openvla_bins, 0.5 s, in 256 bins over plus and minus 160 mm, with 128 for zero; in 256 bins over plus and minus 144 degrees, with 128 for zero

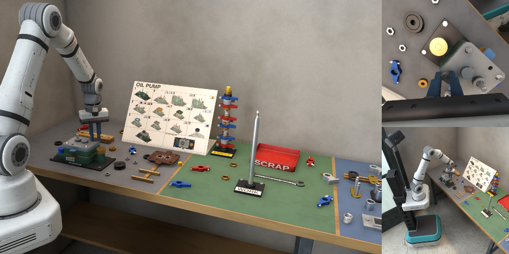R -397 45 1441, -3 93 36, -91 12 -40, 16. Base. Camera 1459, 3 -94 -35

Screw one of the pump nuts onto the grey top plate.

128 128 128 126 180 147 0 128 128 128
